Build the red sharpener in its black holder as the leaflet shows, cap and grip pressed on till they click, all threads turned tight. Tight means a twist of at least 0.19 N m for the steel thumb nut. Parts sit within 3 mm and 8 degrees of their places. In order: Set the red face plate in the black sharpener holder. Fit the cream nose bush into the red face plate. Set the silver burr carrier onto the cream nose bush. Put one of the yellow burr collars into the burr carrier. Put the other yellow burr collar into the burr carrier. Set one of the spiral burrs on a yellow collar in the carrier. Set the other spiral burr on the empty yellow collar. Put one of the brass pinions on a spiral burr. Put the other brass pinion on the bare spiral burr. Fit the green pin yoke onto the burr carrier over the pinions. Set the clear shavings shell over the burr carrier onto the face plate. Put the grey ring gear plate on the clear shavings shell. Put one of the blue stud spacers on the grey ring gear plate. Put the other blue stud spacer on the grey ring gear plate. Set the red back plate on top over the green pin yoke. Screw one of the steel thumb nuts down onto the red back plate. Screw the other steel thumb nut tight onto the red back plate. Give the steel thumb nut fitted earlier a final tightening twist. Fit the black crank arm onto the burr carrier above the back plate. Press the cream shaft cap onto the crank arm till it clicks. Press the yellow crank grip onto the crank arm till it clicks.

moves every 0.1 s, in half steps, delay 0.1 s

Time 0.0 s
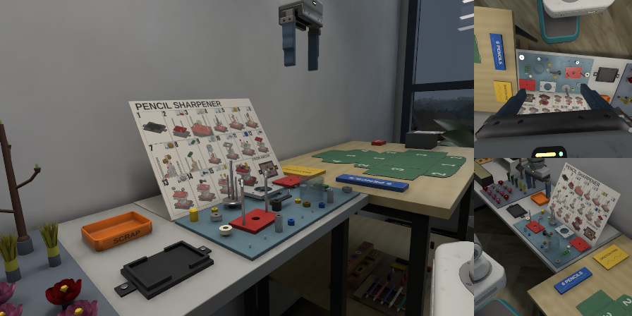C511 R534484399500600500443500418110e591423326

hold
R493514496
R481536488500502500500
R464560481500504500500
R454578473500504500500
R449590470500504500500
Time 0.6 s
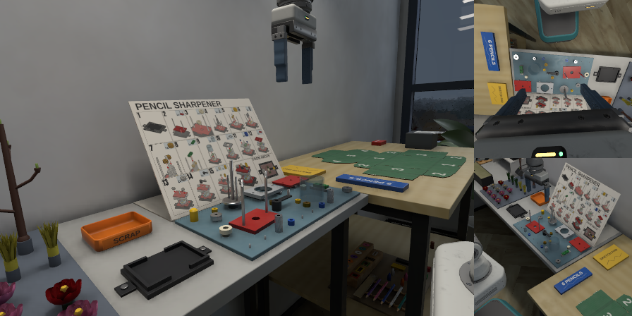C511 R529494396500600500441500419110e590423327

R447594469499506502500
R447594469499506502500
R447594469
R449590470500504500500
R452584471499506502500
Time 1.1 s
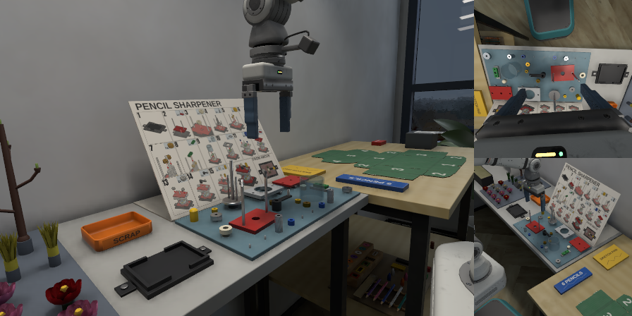C511 R514519388500600500438500422110e582423334

R463566476499504502500
R474546484
R486526492
R495510496
hold
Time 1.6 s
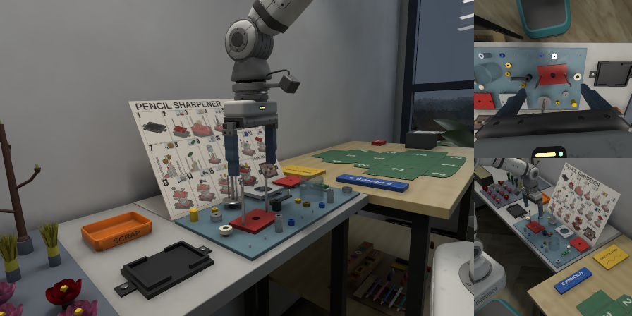C511 R506533384500600500436500423110e572425339

hold
hold
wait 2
R499516502500502500500
R501532502
R501544502
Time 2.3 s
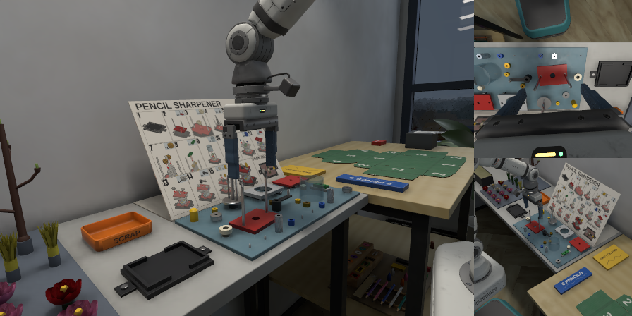C511 R506535384499600500435499424110e571426340

R500544500502500501500
R500538500
R500524500
R500512500
hold
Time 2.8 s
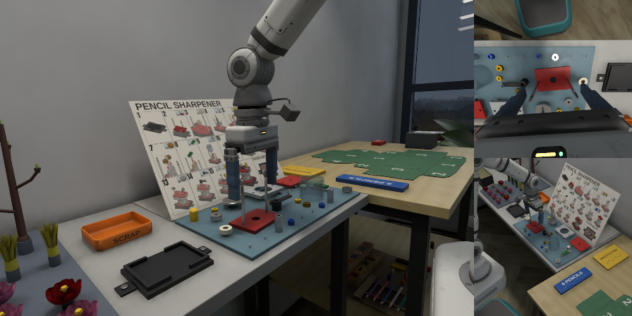C511 R506544384499600501435500424110e566427343

hold
R500498500500500500460
R500498500500500500460
R500500500500500500460
R502500501500500500460
R502500501500500500460
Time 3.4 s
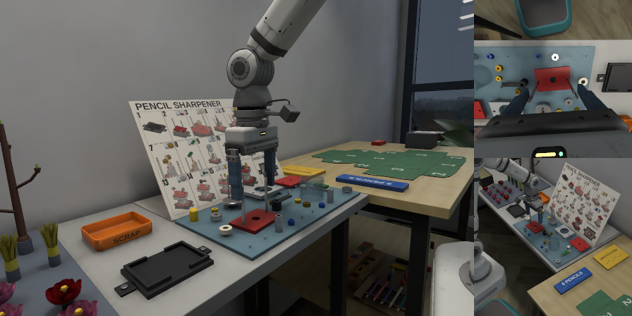C511 R506544384499600501435500424093e566427343

R500500500500500500460
R500500500500500500490
R500500500500500500490
R500500500500500500490
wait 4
R497482497
R489466488
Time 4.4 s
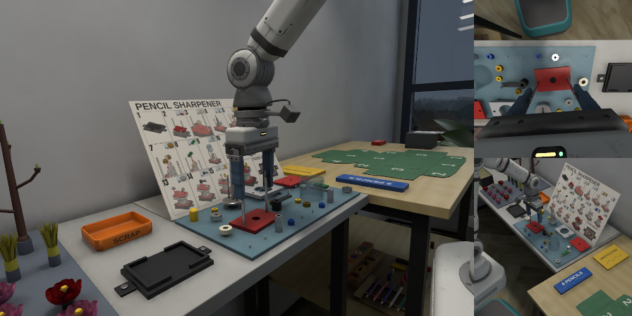C511 R506544384499600501435500424083e566427343

R470464468500502500500
R449472449500504500500
R434484434500504500500
R430494428500504500500
R428498426499506502500
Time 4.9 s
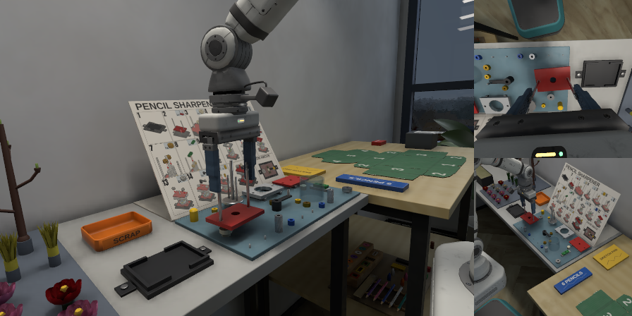C511 R495537372500600501433501426083e565427339

R427500425498506501500
R430500428498506501500
R434500434
R446502444500504500500
R457506456500504500500
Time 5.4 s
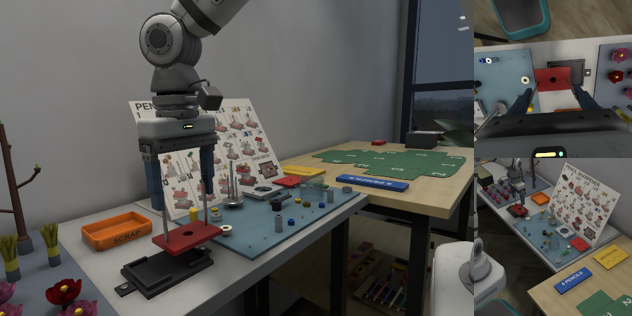C511 R476537354499600500430500429083e554430336

R469516470
R483520480
R492512491
hold
hold
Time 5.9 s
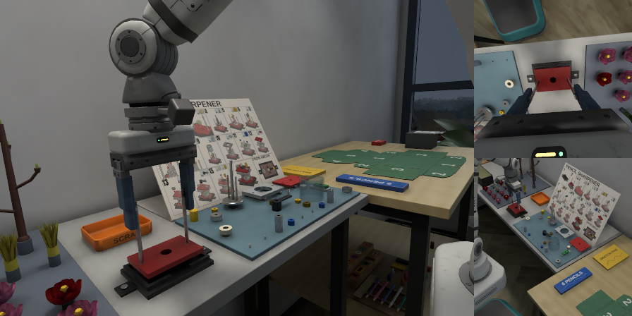C511 R470541348499600500429500430083e547433334

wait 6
R500504500
R502508501
R502508501
R500506500
R501504498
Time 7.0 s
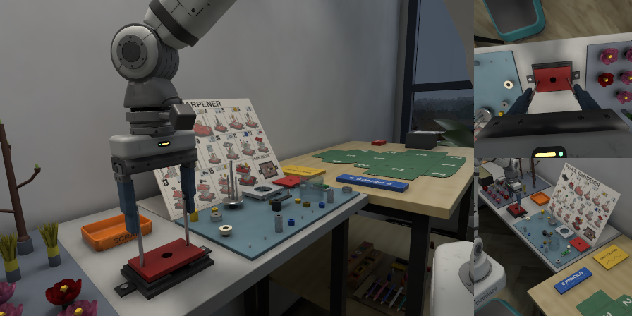C511 R470543348499600500429500430083e547433334

R501504498
R502504501
R502504501
R500502500
hold
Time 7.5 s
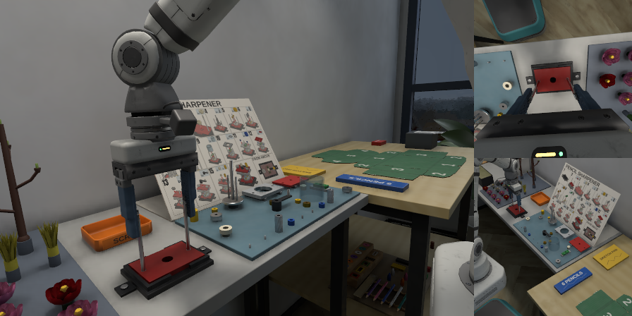C511 R470544348499600500429500430083e546434334

hold
hold
R502500501500500500510
R500500500500500500509
hold
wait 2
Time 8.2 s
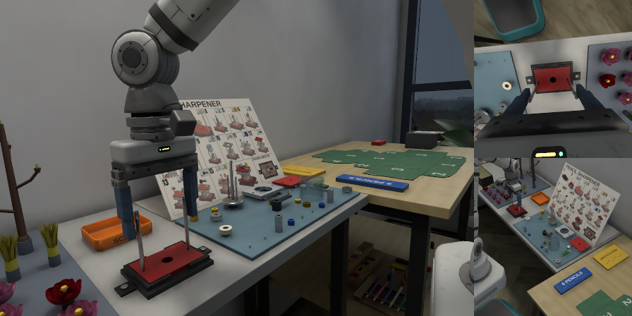C511 R470544348499600500429500430092e546434334

hold
R502474501
R504444501500500500460
R510418509500500500460
R519418520500506500460
R538454541500532500490
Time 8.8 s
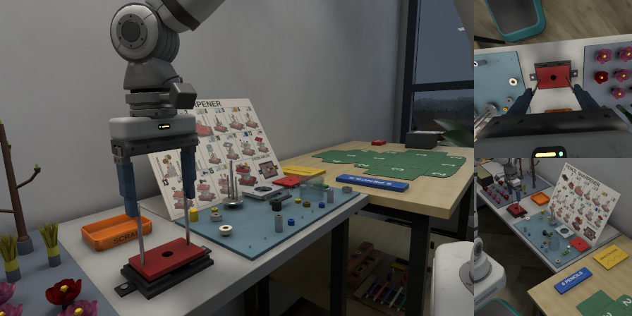C511 R471534349499600500429500430083e551431334

R552500556500558500490
R559536566500568500490
R561550567500566500500
R554552556500558500500
R540550541500546500500
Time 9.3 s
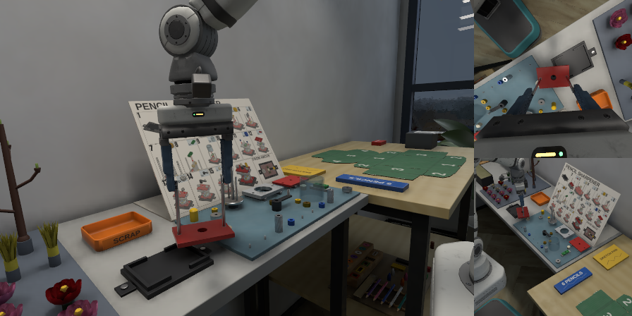C511 R485535363499600500405499470083e560428337

R529574530498526499500
R522598525
R484476497499496502500
hold
hold
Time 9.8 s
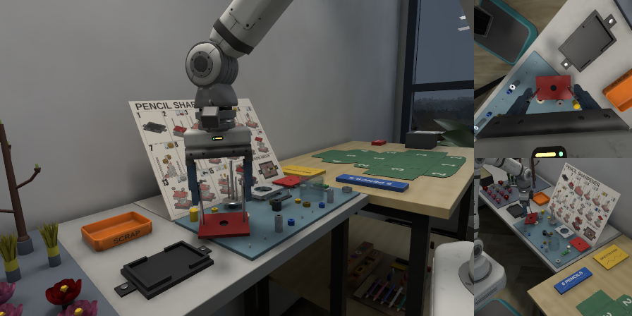C511 R490540369501600500400501492083e560429340

R498506501500498500500
hold
R498496493500496500500
R490500484497486497500
R479506473494474494500
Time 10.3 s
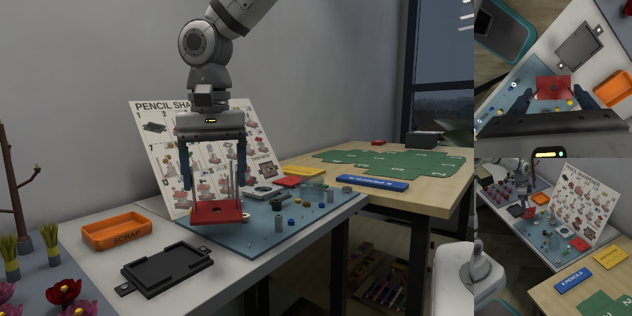C511 R488536368500600500401500490083e561428338

R468510461490462493500
R461512450488452492500
R457514443484446491500
R457514443482446490500
R459514448483450493500
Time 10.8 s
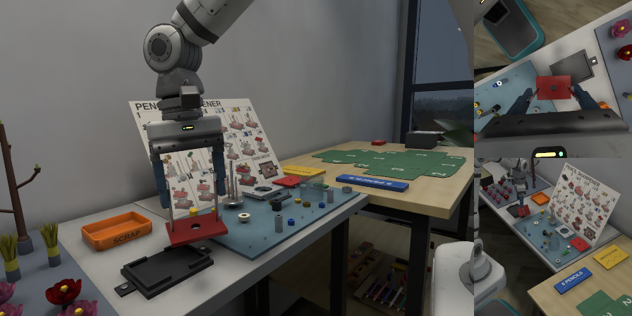C511 R479539357508599492411504454083e550432339

R467510458485460495500
R476506468488472498500
R485504481492482500500
hold
hold
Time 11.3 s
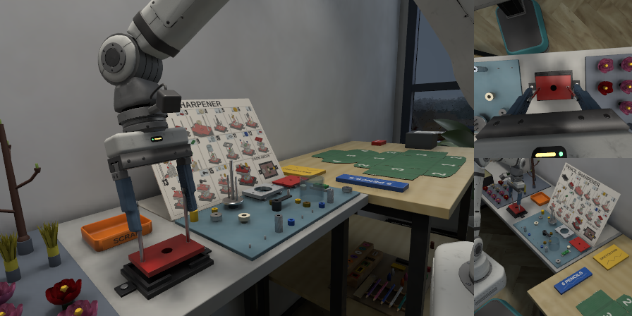C511 R471542346517597483432499427083e539438338

hold
hold
hold
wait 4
R500504500
R502508501
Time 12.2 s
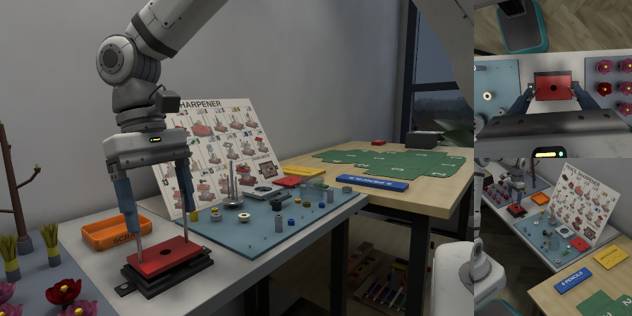C511 R471542346517597483432499427083e539438338

R502508501
R500506500
R500504500
R500506500
R500508500
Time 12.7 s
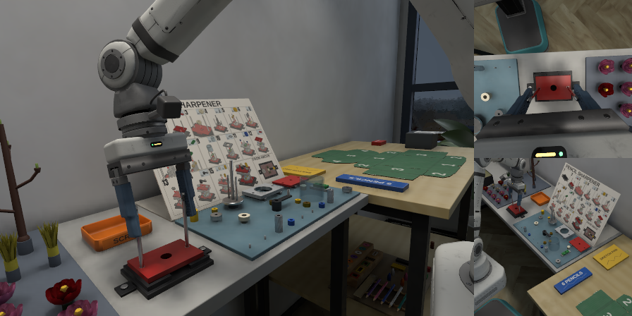C511 R471544346516597483432499427083e538438339

R500510500
hold
hold
R501498498502500499500
R498488499500500500500
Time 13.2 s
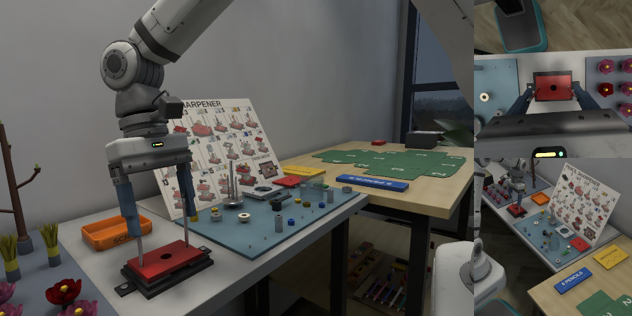C511 R471544347516597483432498427083e539438339

R498486499
R500490500
hold
hold
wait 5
R502502501502500499500
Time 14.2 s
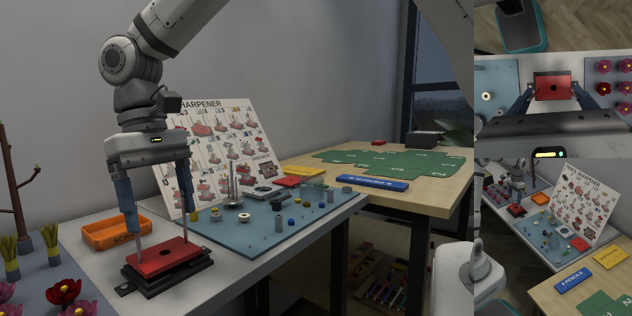C511 R471542346516597482432498427083e539438339

R502506501
R502508501
R502506501
R502506501
R500506500
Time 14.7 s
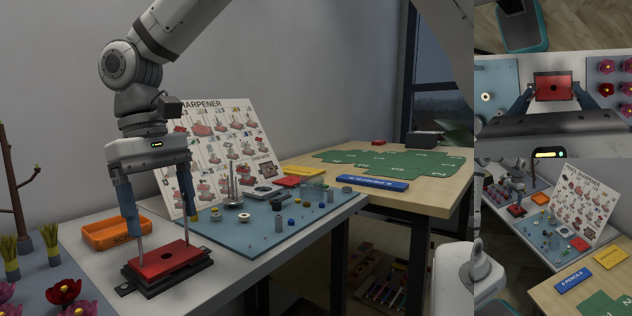C511 R471544347516597484432499427083e539438339

R500504500
R500504500
hold
hold
hold
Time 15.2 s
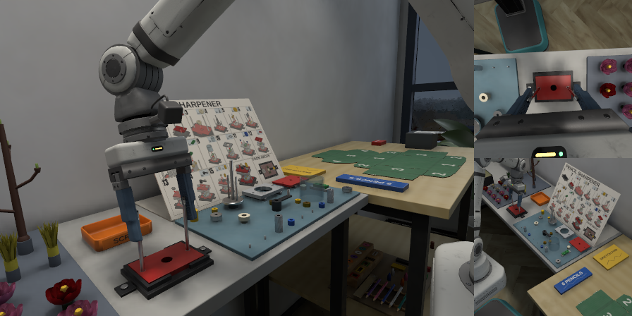C511 R471545347516597484432499427083e538439339

R500500500500500500510
R500500500501500498509
hold
hold
hold
hold
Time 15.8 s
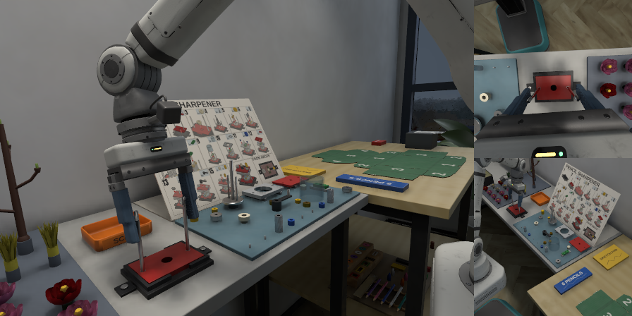C511 R471545347517597484432500427092e538439339

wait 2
R500474500
R502446501
R506420502
R510412509501500502500
R525432535503496505500
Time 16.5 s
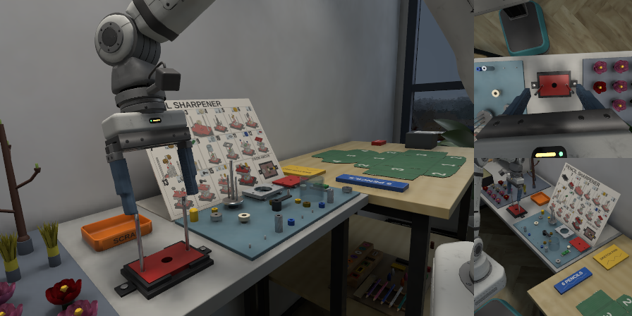C511 R472533347517597484432499427092e542436338

R545466560506494508460
R554510575507492511460
R556540576509492511460
R555556573509492511460
R553558573509492511460
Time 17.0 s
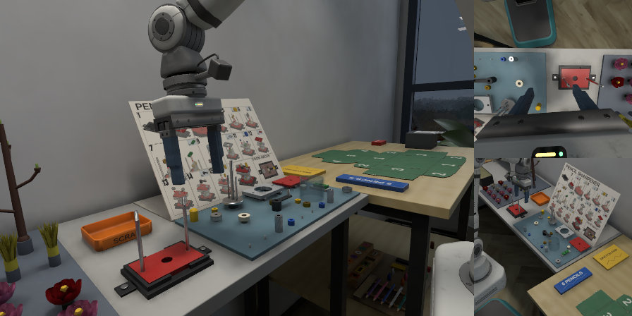C511 R485532364509599491437498423073e555430340

R553558573510494509468
R550558570510494509500
R543552559510494509500
R536546547508494507500
R524540530505496504500
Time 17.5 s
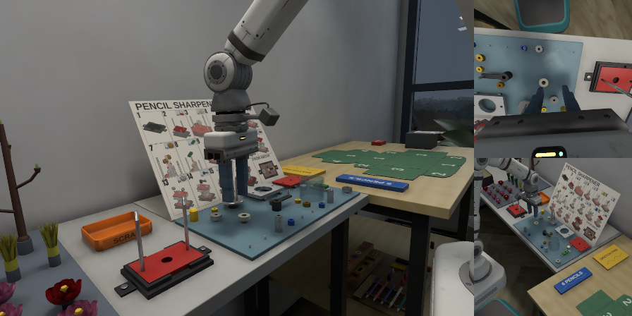C511 R498547381500600499442499419037e559430345

R514534517
R506520508
hold
hold
hold
hold
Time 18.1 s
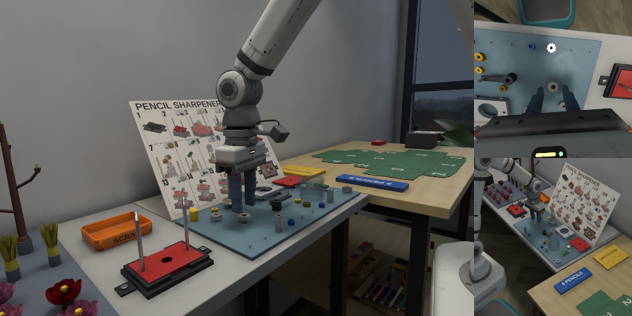C511 R501553384499600500443500418037e558431348

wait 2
R500512500
R500524500
R498526499
R500520500
R500510500
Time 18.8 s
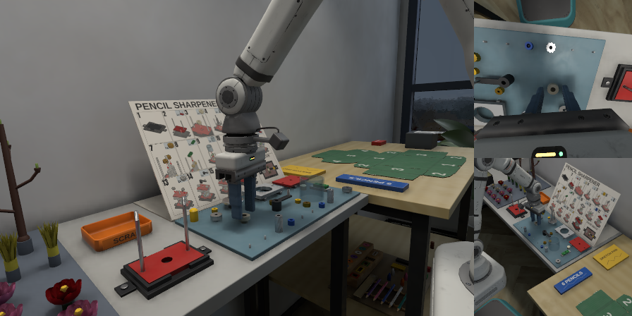C511 R500557384499600500443500418037e555432349

hold
R501500498
R501500498500500500463
R500500500
hold
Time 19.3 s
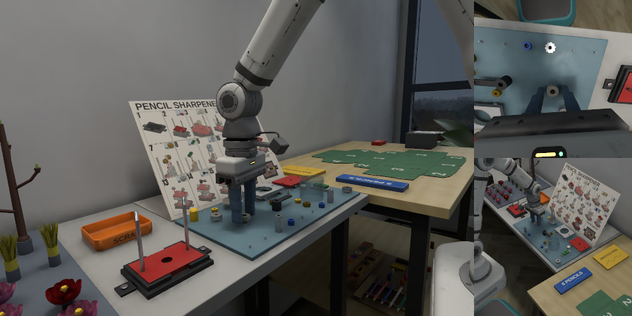C511 R500558384499600501443500418037e555433350

hold
hold
hold
hold
hold
R499480498
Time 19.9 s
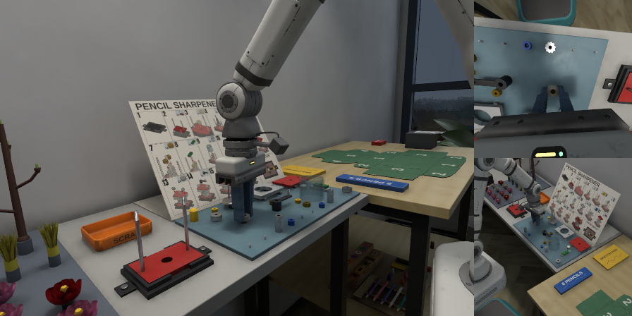C511 R500558384499600501443500418021e555433350

R496460493500498500500
R482442476500490500500
R467436458500478500500
R454436444500466500500
R447438434500458500500
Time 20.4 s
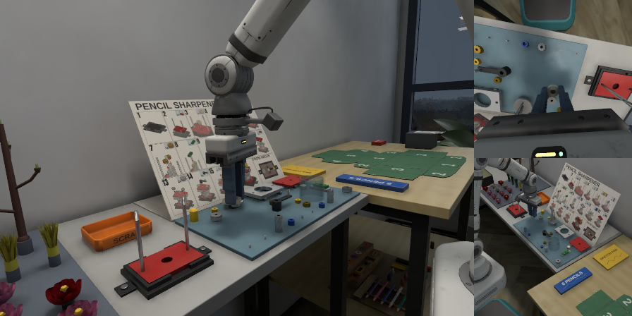C511 R495545378499600501452500412021e559430344

R442440428498454499500
R442442428498456499500
R442446428498454501500
R444452431499454502500
R453476442500456500500
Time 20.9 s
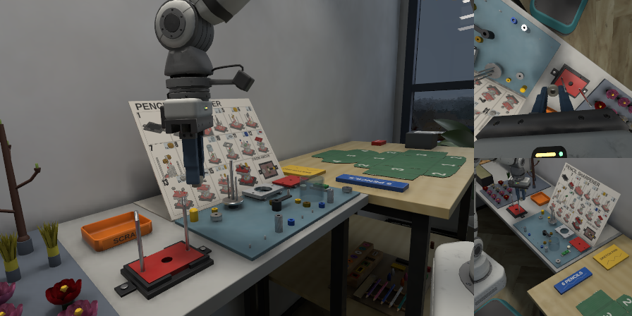C511 R480530359499600500493500400021e559428337

R463502455500462500500
R472526468498476501500
R480538475
R488546484
R491550489
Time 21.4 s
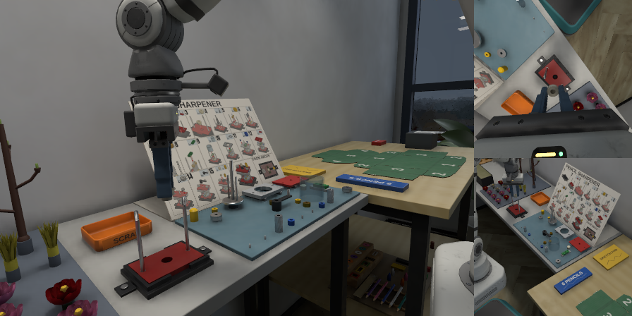C511 R471534349499600499516499401021e552431334

R494552492
R495552494
R499552498
R500552500
R500546500
